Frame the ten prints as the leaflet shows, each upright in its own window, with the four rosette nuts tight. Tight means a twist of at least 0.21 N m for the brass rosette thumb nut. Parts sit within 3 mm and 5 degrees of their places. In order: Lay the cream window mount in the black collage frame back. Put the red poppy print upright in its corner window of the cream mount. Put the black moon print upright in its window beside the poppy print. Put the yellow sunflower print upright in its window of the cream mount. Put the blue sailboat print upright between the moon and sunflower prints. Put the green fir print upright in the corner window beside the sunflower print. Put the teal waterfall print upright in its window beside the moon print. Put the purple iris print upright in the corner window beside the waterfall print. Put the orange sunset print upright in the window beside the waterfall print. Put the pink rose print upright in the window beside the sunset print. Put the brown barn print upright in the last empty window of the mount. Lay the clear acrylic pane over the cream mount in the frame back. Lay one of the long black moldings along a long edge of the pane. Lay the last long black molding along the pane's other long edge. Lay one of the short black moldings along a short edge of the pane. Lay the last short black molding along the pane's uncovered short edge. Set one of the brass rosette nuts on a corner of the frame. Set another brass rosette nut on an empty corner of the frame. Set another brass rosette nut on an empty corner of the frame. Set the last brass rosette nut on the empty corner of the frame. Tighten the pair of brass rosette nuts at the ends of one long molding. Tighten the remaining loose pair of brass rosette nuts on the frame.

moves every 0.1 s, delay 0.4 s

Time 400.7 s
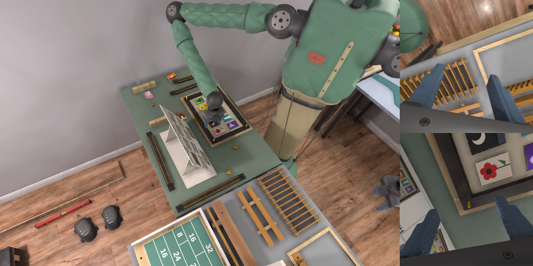C556 R524785458500600500594500535074e475669554 L682737325500600500486500401057e807678359

B498534422
B498532426
B498531428
B498527437
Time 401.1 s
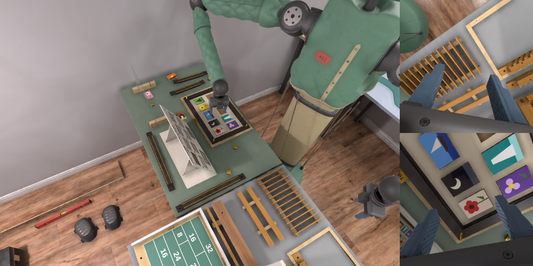C556 R533785481500600501599500514074e504669585 L659737317500600500465500406057e788679325

B498523446
B498519456
B498514468
B499509479
